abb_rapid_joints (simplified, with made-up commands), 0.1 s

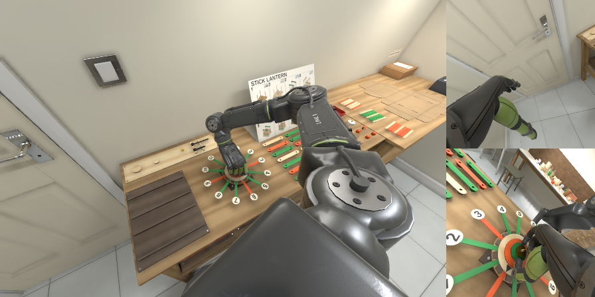R joints 78 58 -105 90 105 -96 -147, 343 -351 32, -1 1 -100, -100 4 1, 19, tips 16 23 107, 17 71 107, 6 43 74, -10 40 66, -22 39 60. L joints -25 73 70 114 86 -99 8, 325 493 344, 0 0 -100, -100 0 0, 96, tips 15 12 123, 21 -106 124, 4 -106 125, -13 -107 122, -28 -104 102. Torso joints 445. Base. Head -41 48. Camera 81 -51 607, 50 -44 -74, -66 -75 0
T_ROB_R: MoveAbsJ [77.7,57.8,-104.7,90.1,104.7,-95.8,-147.1], v10, fine, tool0;
T_ROB_R: g_MoveTo 19.2;
T_ROB_R: Set_thumb [16.3,23.0,106.8];
T_ROB_R: Set_index [16.8,70.9,107.3];
T_ROB_R: Set_middle [6.3,43.5,74.0];
T_ROB_R: Set_ring [-10.1,39.9,66.3];
T_ROB_R: Set_little [-21.5,38.8,59.5];
T_ROB_L: MoveAbsJ [-24.8,73.5,69.6,113.5,85.6,-99.4,8.0], v10, fine, tool0;
T_ROB_L: g_MoveTo 96.0;
T_ROB_L: Set_thumb [15.0,12.0,123.1];
T_ROB_L: Set_index [21.1,-105.6,124.2];
T_ROB_L: Set_middle [4.0,-106.2,125.3];
T_ROB_L: Set_ring [-12.6,-106.9,121.5];
T_ROB_L: Set_little [-28.2,-104.4,102.2];
Set_torso [445.3];
Set_base [0.0,0.0,0.0];
Set_head [-41.1,47.9];

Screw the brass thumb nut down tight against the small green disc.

T_ROB_R: MoveAbsJ [79.2,55.7,-107.1,95.3,95.5,-99.1,-157.9], v300, fine, tool0;
T_ROB_R: g_MoveTo 14.8;
T_ROB_R: Set_thumb [17.3,28.0,106.8];
T_ROB_R: Set_index [16.8,65.8,108.3];
T_ROB_R: Set_middle [6.3,43.2,73.9];
T_ROB_R: Set_ring [-10.2,40.0,66.3];
T_ROB_R: Set_little [-21.3,38.8,59.6];
T_ROB_L: MoveAbsJ [-24.7,73.5,69.7,113.5,85.7,-99.4,8.1], v10, fine, tool0;
